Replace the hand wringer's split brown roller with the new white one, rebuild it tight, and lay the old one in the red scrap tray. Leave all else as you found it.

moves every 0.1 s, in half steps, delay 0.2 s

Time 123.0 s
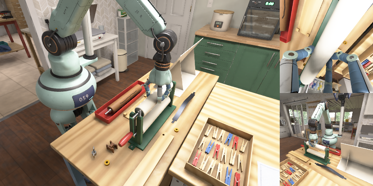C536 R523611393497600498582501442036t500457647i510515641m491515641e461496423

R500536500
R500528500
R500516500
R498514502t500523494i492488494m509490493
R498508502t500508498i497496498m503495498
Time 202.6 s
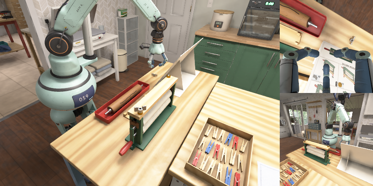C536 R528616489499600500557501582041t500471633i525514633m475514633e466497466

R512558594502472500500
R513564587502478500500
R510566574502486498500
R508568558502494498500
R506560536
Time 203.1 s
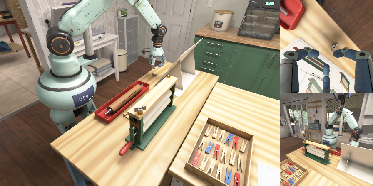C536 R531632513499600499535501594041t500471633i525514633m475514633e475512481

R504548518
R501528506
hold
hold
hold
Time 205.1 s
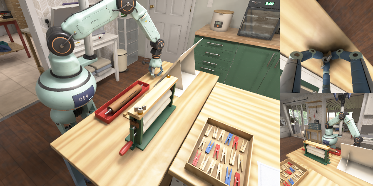C536 R532652519499600500535500594017t500482633i513508633m486508633e481526487

Rt500504497i496497496m505497497
Rt500508496i494496494m509495495
Rt500509495i491494493m510494493
hold
R500496500m509493494
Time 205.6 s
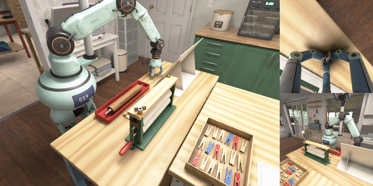C536 R532652519499600500535500594014t500483632i511507632m488508632e481526487

R500480500
R500460498m508493494
R500432492500504500500
R502412481500508500500
R503402469500514500500
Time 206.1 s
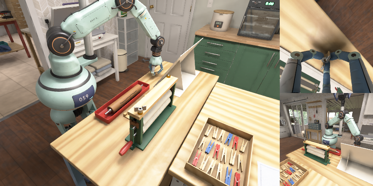C536 R532643518500600500536500593013t500483632i511506632m488508632e479520485

R505404456500520502500
R506410443500524502500
R506414433498528502500
R509420427498530502500
R510426422498532502500
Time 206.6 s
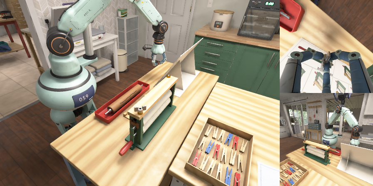C536 R533618505500600501554500584013t500483632i511506632m488508632e471503474

R509432416498532502500i492496495m508492494
R508438412498534502500
R509444410500536502500
R510448406500536502500
R512454403498536500500
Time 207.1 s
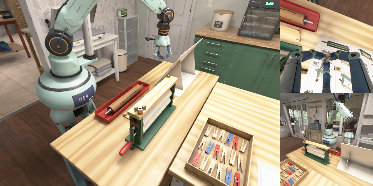C536 R536600482498600501577500563013t500483632i511507632m488507632e464494461

R511458399498538500500
R511466399498536502500
R511476397498534502500
R510488396498532502500
R511500399498528500500
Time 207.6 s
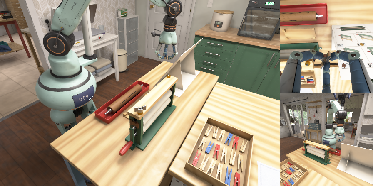C536 R539589454498600502594502533013t500483632i511507632m488507632e461491449

R508522414498520500500
R507538437498510500500m508491493
R505540464
R501534485
R499518496
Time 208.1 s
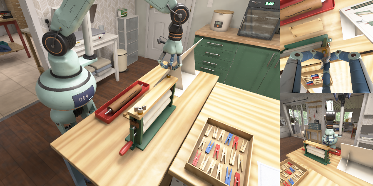C536 R541595434497600502598503518013t500483632i511507632m487507632e465495441

hold
Ri493495496
hold
hold
R500504502498500500500
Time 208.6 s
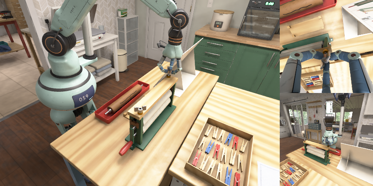C536 R541598433497600501598502518013t500483633i511506632m487507632e465495441

R500508502496500499500
R500510500494500499500
R500510500494500499500
R500512500
R500512500
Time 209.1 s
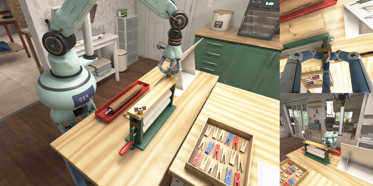C536 R541600434498600498598503518013t500483633i511506632m487507632e466495441

R500508500
R500500500
hold
hold
Rt500508495i494496496
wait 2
R500500500500506500500
R502500500500536500500
R502500500500566500500
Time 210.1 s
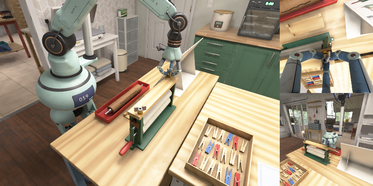C536 R541601433498600497598503518013t500483633i511506632m487507632e466496442

R502500500500580500500
R502500500500582500500
R500500500498582500500
R500500500498582500500
R500500500500582500500t500509494i495497497
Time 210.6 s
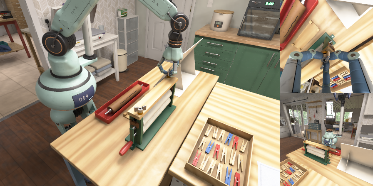C536 R541601433496600499589503455013t500483633i511506632m487507632e467497441

R500500500500584500500
R500500500500584500500
R500500500500578500500
R500498500500548500500
R500496502
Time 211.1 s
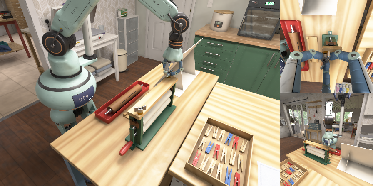C536 R541601433496600502532503405013t500483632i511506632m487507632e467497440

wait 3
R502500502t500505497i497498498m504495497
Rt500500499i499500500m501500500
Rt500498500i502501500m498501500
R500500502500500498500t500496500i504502500m497502500
Rt500490500i512506500m491505500
R498500500498500498500t500485504i522512507m479512506
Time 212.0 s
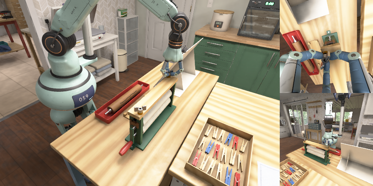C536 R541601433496600503518503402017t500481632i512507633m486509633e467497440

R500498498t500482512i520512512m478512512
R499498496t500485512i513508510m487507510
R499498496500500498500i507504506m494503506
R499498496i503502503
R501498494498500498500t500497501
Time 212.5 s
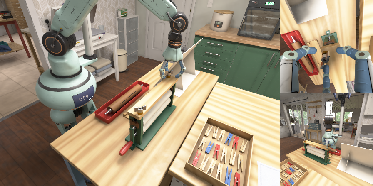C536 R541601432498600501518502402067t500459645i535520644m463521644e466496440

R503498493498500498500t500499500m500500501
R507496494500500498500
R515496493
R525496484
R531494475
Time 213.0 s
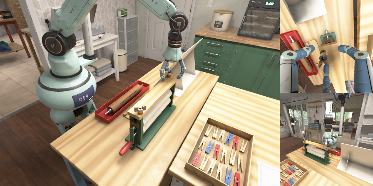C536 R542600431499600500518501402071t500456646i538522646m462522646e466496439

R522492460
R508492451
R486492454
R467492462
R455494483t500503500
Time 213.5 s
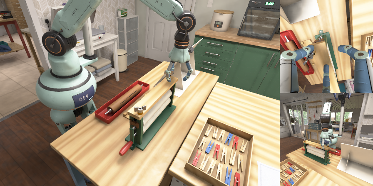C536 R547598422499600501518501402073t500454646i538522646m462522646e468499435

R452496506t500501500
R465498530
R485500546
R512500547t500497500
R530500536t500496500
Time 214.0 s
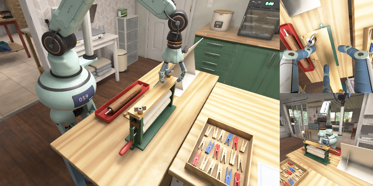C536 R538597422500600501517501402069t500460646i538522646m462522646e462493437

R544502513t500496500
R545502490t500497500
R532502469
R513500456
R488500455500500498500t500503500
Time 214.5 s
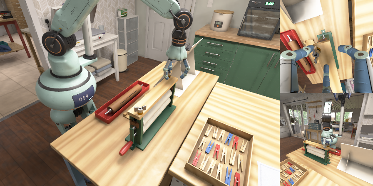C536 R546597426499600501518501402073t500454646i538522646m462522646e469499437

R469500468
R456500487t500505500
R451500509t500503500
R464500530
R483502545
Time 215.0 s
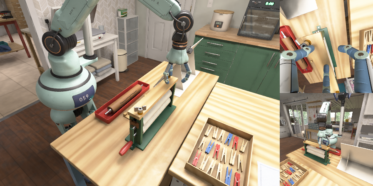C536 R541597418500600500517500402070t500458646i538522646m462522646e464495435

R510502547t500497501
R530502536t500496501
R542500514t500496500
R545500492t500497500
R535502470
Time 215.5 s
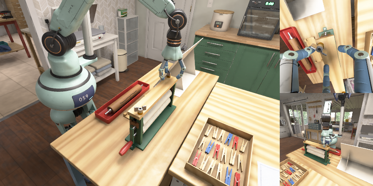C536 R542597427500600500518500402070t500457646i538522646m462522646e466496438

R517502455
R492500455
R470500465t500504499
R458500484t500505499
R450500507
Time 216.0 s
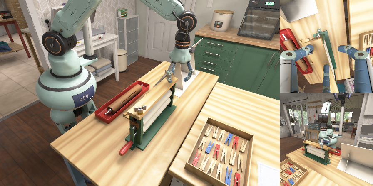C536 R546597419500600501518501402074t500453647i538522646m462522646e467498434

R461500529
R479500545
R508502547t500497501
R528502537t500496501
R542502516t500496501
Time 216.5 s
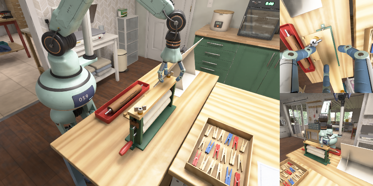C536 R538597424500600500518500402069t500460645i538522646m462522646e463493437

R546500494t500497500
R535500474
R520500459
R494502454
R473502461t500504500
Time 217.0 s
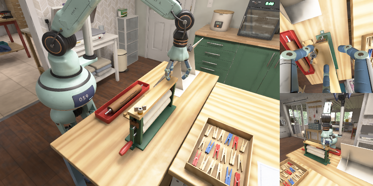C536 R548597423500600500518501402074t500452646i538522646m462522646e469499436

R457500483t500505500
R450500505t500505500
R461500527
R479500543t500499500
R504500546t500497500
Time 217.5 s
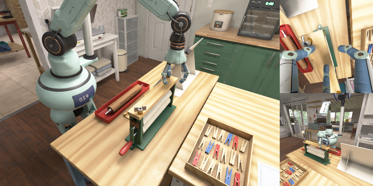C536 R539598419500600500517500402069t500460646i538522646m462522646e463494435

R525502540t500495500
R541502520t500495500
R547502498
R537502484t500498501
R524500477
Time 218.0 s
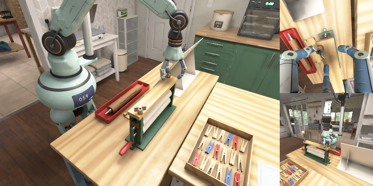C536 R543598427499600500518500402072t500455646i538522646m462522646e467497438

R514500479t500506500
R512500481t500510499
R509502484t500513499
R507502486t500516499
Rt500519498
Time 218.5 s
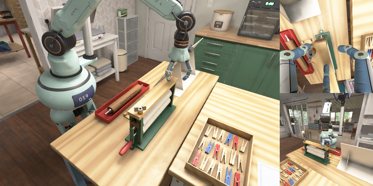C536 R547598424499600501519501402079t500445647i538522646m462522646e469499436

Rt500522498
Rt500524497
Rt500525497
R506500489t500527496
Rt500527495
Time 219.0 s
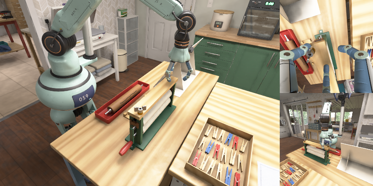C536 R547598424499600501519501402078t500447647i538522646m462522646e469500436

Rt500528495
Rt500528494
Rt500529494
Rt500530493
Rt500530493
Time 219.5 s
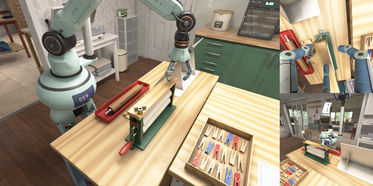C536 R547598424499600501519501402075t500451646i538522646m462522646e469499436

Rt500530493
R503500493t500530492
R499498506t500530492
R501484504t500528492
R503464495t500520494i503502500m497502500
